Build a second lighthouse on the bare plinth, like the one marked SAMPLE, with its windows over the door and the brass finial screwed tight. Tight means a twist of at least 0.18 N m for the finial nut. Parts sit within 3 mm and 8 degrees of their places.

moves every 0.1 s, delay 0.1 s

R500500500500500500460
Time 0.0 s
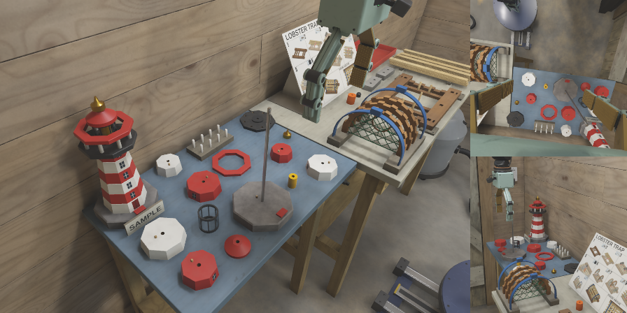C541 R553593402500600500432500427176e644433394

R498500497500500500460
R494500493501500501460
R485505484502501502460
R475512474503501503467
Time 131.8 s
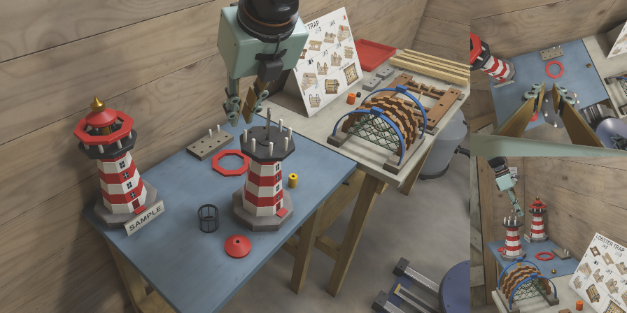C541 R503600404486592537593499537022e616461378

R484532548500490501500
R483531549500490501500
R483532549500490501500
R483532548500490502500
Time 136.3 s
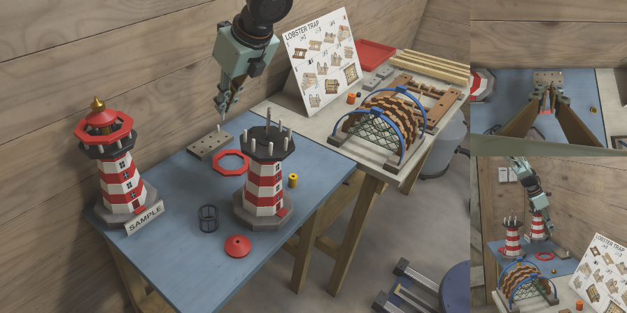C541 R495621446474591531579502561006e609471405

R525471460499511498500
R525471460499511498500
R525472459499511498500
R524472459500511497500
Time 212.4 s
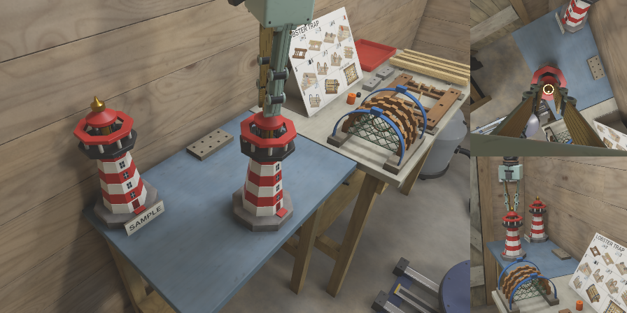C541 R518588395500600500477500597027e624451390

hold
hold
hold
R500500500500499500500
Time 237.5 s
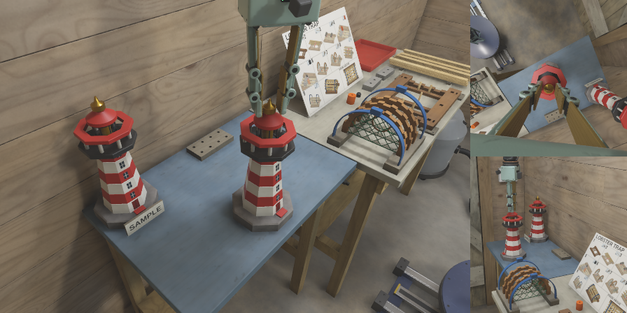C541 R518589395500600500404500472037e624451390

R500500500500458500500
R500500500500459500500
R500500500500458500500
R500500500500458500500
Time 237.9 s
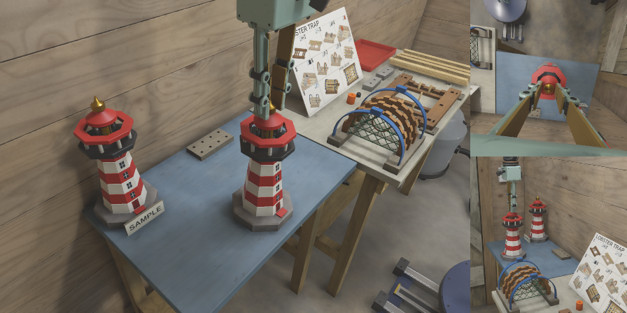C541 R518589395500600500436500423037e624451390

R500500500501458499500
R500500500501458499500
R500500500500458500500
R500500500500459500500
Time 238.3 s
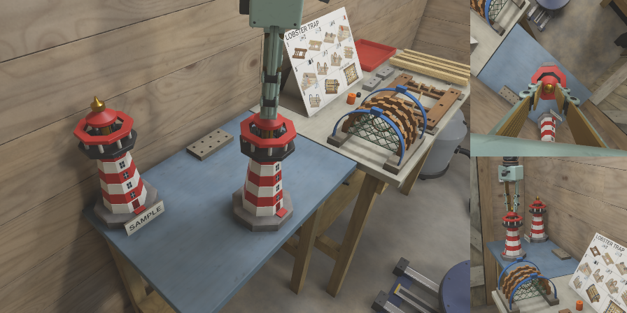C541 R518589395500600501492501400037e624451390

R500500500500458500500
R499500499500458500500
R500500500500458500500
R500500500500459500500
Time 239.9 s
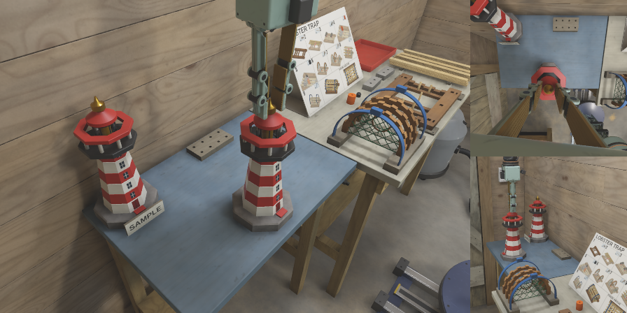C541 R518589395500600500572500569037e624451390

R500499501500488500500
R500500500
hold
hold
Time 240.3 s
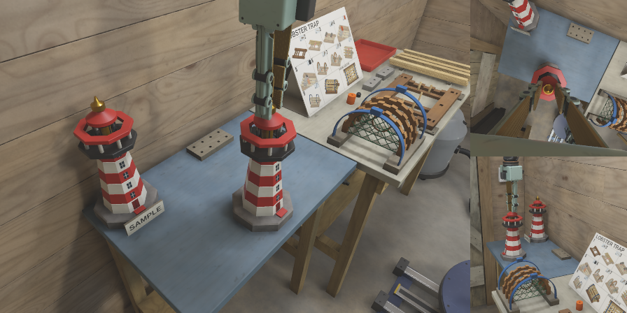C541 R518589395500600500552500585037e624451390

hold
R500500500500500500463
hold
hold
hold
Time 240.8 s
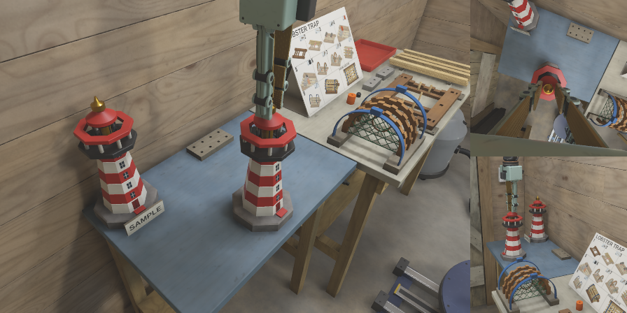C541 R518589395500600500553500585037e624451390

hold
hold
R500500500500506500500
R500500500500522500500
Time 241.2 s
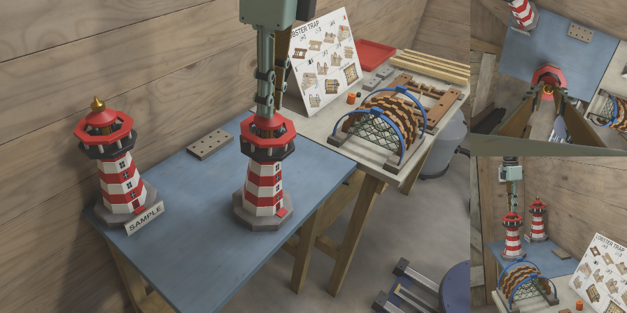C541 R518589395500600500553500585027e624451390

R500500500500536500500
R500500501500541500500
R500500501500542500500
R500500501500542500500
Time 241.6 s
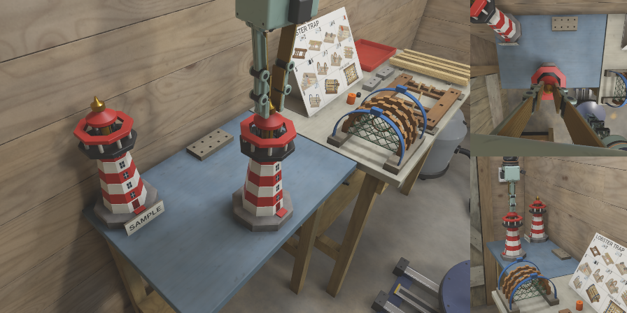C541 R518589395500600500583500556026e624451390

R500500500500542500500
R500500500500542500500
R500500500500542500500
R500501501500542500500
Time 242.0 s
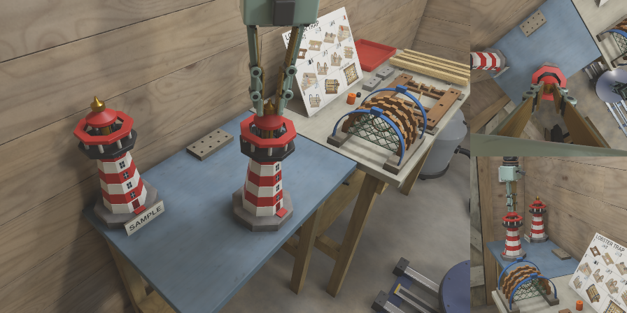C541 R518589395500600500600500499026e624451390

R500501501500542500500
R500501501500542500500
R500501500500542500500
R500501500500542500500
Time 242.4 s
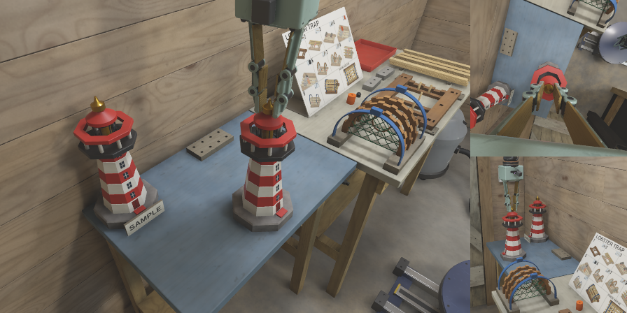C541 R518589395500600500582500442026e623451390

R500501500500542501500
R500501501500542501500
R499501501500542500500
R499501501500542500500
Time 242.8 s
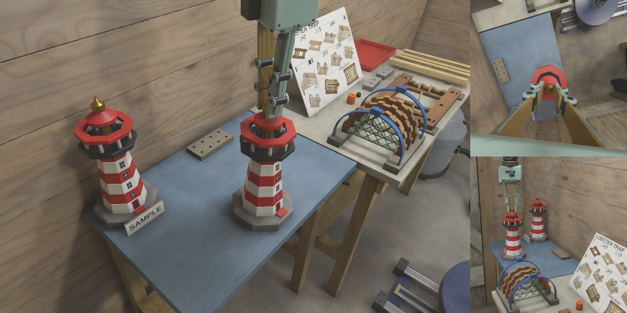C541 R518589395499600500534500406026e624451390

R500501500500542500500
R500501500500542500500
R499501501500542500500
R499501501500542500500
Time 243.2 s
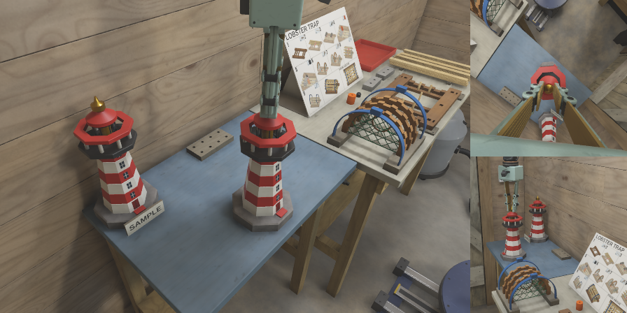C541 R518589395500600500475500403027e624451390

R500501501500542500500
R500501501500543500500
R500501501500543500500
R500501501500542500500
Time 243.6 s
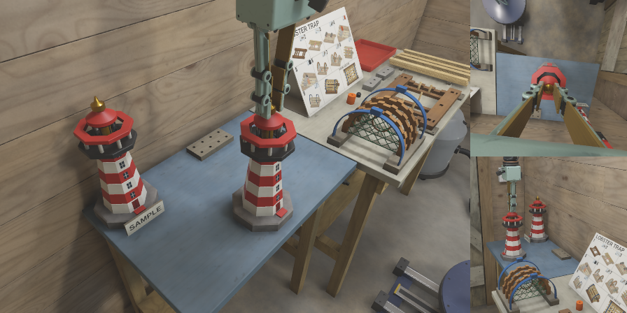C541 R518589395500600500424500435027e623451390

R500501501500543500500
R500501501501538500500
R500501501501528500500
R500501501500519501500
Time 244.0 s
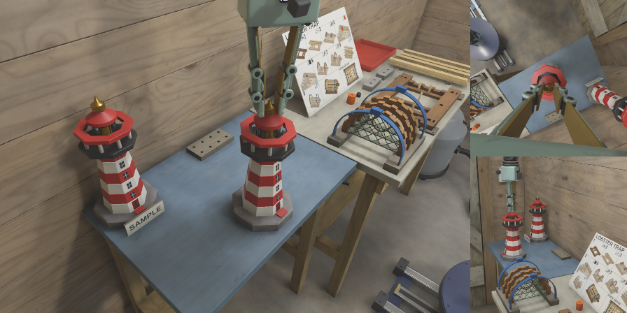C541 R518589395500600500401500488027e623452390

R500501501500515501500
R500501501500515500500
R500500500500514500500
R500500500500514500500
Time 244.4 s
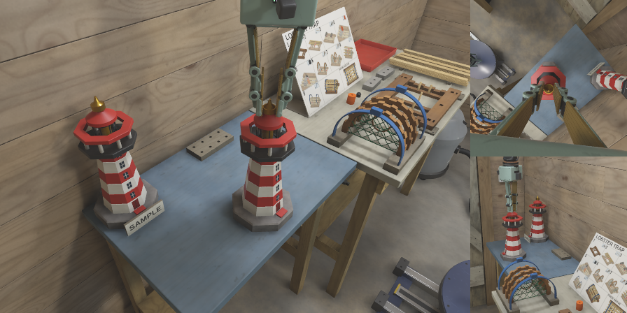C541 R518589395500600500401500512026e623452390

R500500500500514501500
R499500500500516500500
R499500500500521500500
R499500499500524500500
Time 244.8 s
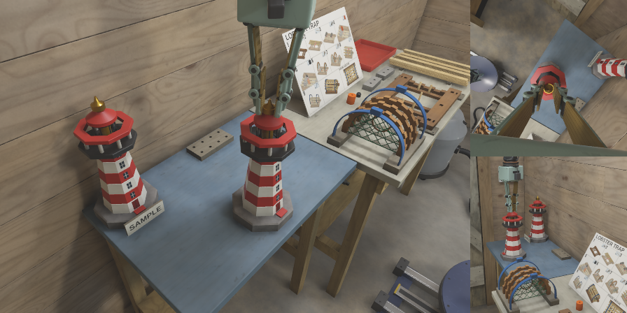C541 R518589395500600500405500532025e623451390

R499500500500520500500
R499500500500513500500
R499500500500507500500
hold
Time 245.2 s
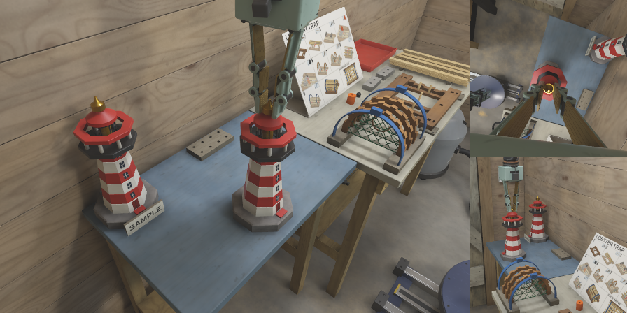C541 R518589395500600500417500556025e623452390

R499500500500502501500
R499500500500502501500
R499500500500502500500
R499500500500502500500
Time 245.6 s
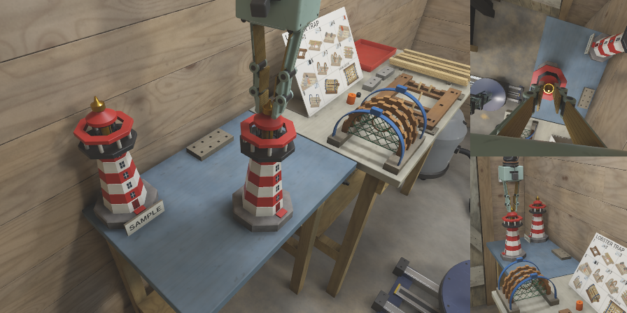C541 R518589395500600500419500559025e623451390

hold
hold
R499500500500501500512
hold
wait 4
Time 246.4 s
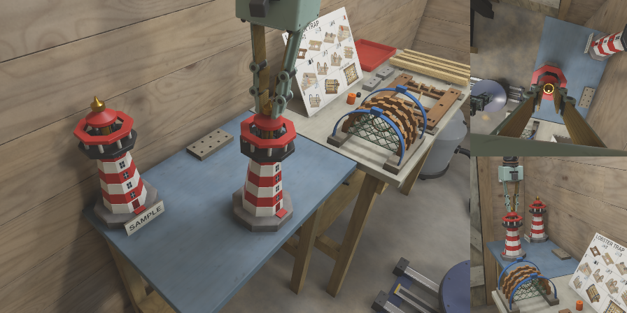C541 R518589395500600500420500560025e623451390

hold
hold
hold
hold
R500500500500500500513
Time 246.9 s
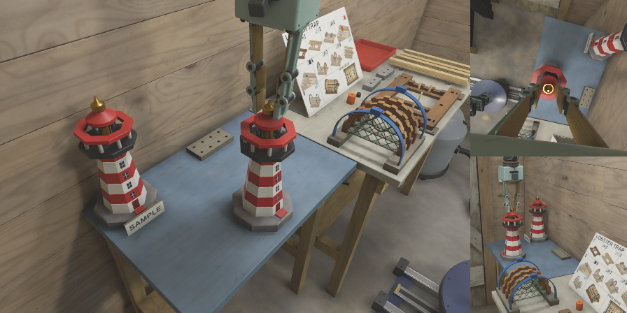C541 R518589395500600500420500560037e623452390

hold
hold
hold
R500497500
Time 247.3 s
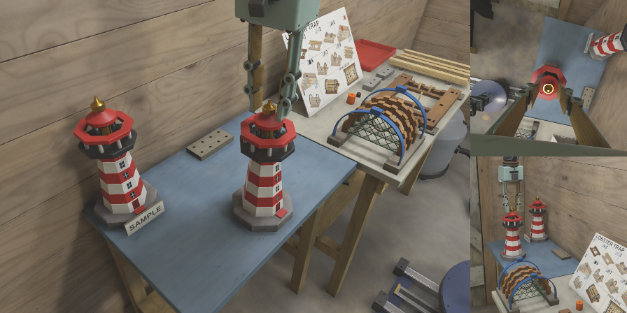C541 R518589395500600500420500560050e623452390

R500492500
R501482500
R504468500
R510459500
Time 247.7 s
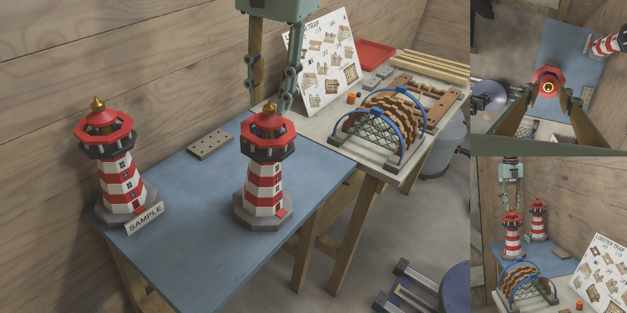C541 R518584395500600500420500560050e625450390

R520458499
R530464498
R538473498
R538482498
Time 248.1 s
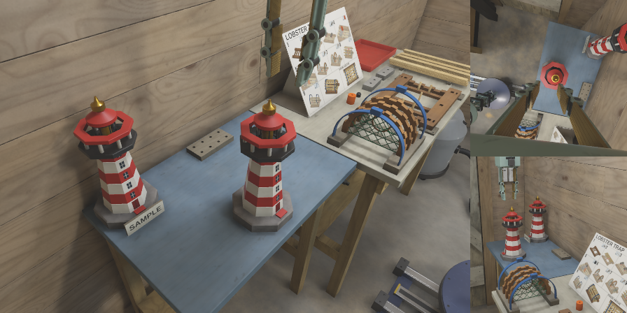C541 R527568394499600500420499560050e635440390

R528490499
R517494499
R507498500
R502500500
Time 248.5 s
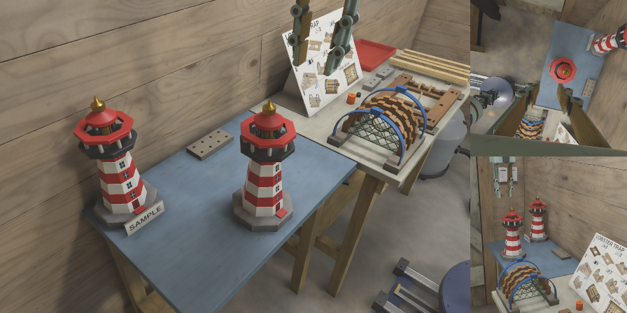C541 R538564394499600500420499560050e646431389

hold
hold
hold
hold
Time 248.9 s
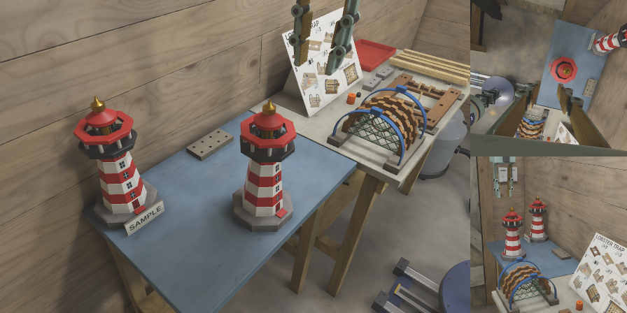C541 R538564394500600500420500560050e646431389

hold
hold
hold
hold
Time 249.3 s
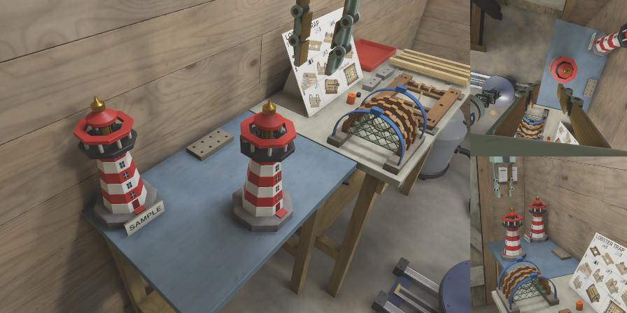C541 R538564394500600500420500560050e646431389

hold
hold
hold
hold
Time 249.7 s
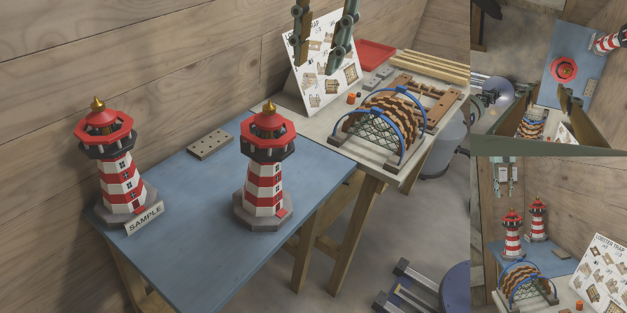C541 R538564394500600500420500560050e646431389

done
